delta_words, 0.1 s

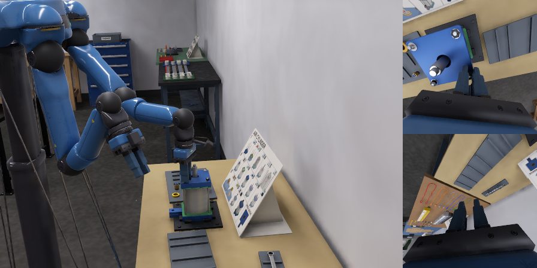R -194 512 1176, 41 86 -31, 59 1 81, 19. L -77 653 1434, 0 100 1, -35 1 -94, 12. Base. Camera 843, -1 32 95, 100 3 0

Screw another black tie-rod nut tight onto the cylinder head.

R up 1 away 1 L left 1 tipaway 0 close 12 B500500500
